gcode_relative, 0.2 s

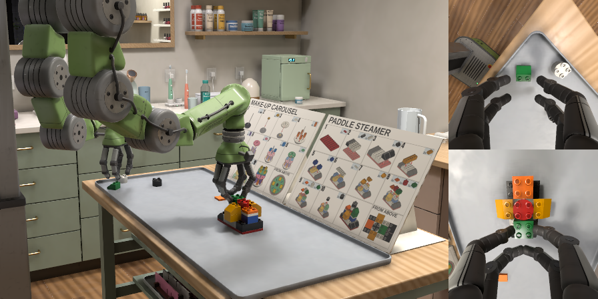R 491 -11 899, 1 0 -100, -100 -3 -1, 24, tips 18 -19 145, 18 21 146, -18 5 141, -18 -5 141. L 318 433 880, 1 -1 -100, 76 65 0, 42, tips 19 29 147, 18 -29 146, -18 -29 147, -18 29 146. Base. Camera -249 -1289 1348, 48 85 -21, 87 -49 0

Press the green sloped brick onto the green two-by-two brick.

T1 G91 G1 X0.0 Y0.0 Z-4.8 A0.0 B0.0 C0.0 S9.7
T1 M100 (thumb) -0.8 0.1 0.9
T2 G91 G1 X0.2 Y0.0 Z-0.6 A0.0 B0.0 C0.0 S42.6
